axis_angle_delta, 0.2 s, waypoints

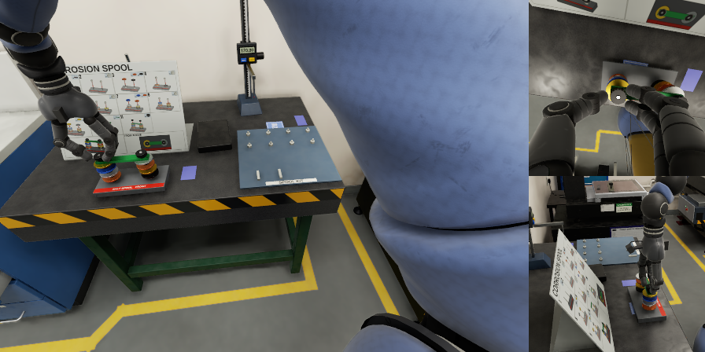R 781 198 127, 0 0 -100, -18 -98 0, 29, tips 0 -26 176, 15 25 178, -15 25 178. Base. Camera 132 -32 531, 67 -27 -69, -38 -93 0

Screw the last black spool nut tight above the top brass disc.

position: -0.1 0.0 0.0; rotation: 0.02 -0.01 1.00 24.5; gripper: 2.8; index: 0.0 0.0 0.0; middle: 0.0 0.0 0.0
